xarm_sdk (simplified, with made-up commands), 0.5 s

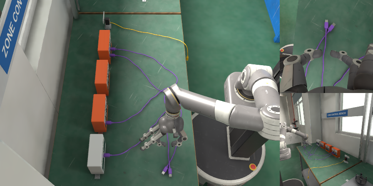R 443 296 907, -1 47 -88, 99 12 6, 22, tips 0 -24 158, 30 125 157, 0 21 160, -30 125 156. Camera 547 765 2192, 4 -50 -87, -100 -8 1
arm.set_servo_cartesian([443.2, 295.6, 906.5, 176.2, -28.1, 98.9])
arm.set_gripper_position(122)
arm.move_thumb(0.0, -23.9, 158.0)
arm.move_index(30.3, 124.7, 156.9)
arm.move_middle(0.0, 21.3, 160.3)
arm.move_ring(-30.3, 125.3, 156.3)

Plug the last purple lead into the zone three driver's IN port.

arm.set_servo_cartesian([440.7, 291.1, 888.6, 176.0, -28.2, 94.8])
arm.set_gripper_position(121)
arm.move_thumb(0.0, -23.8, 158.0)
arm.move_index(30.3, 124.5, 157.3)
arm.move_middle(0.0, 21.5, 160.3)
arm.move_ring(-30.3, 125.0, 156.6)
